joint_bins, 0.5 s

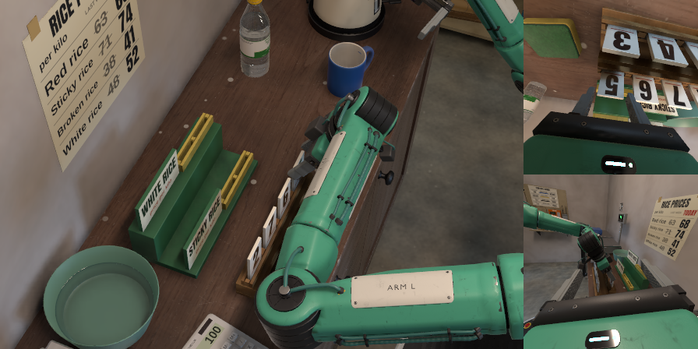R joints 9 34 22 129 -69 76 -49, 444 -255 309, 32 95 -7, 92 -29 28, 110. L joints 74 18 -85 114 43 -97 88, 545 -22 115, 54 -3 -84, 6 100 1, 59. Torso joints 600. Camera 306 908 1316, 20 -58 -79, -95 -33 0

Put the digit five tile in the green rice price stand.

128 128 128 128 128 128 128 255 126 128 127 125 126 131 126 138 128
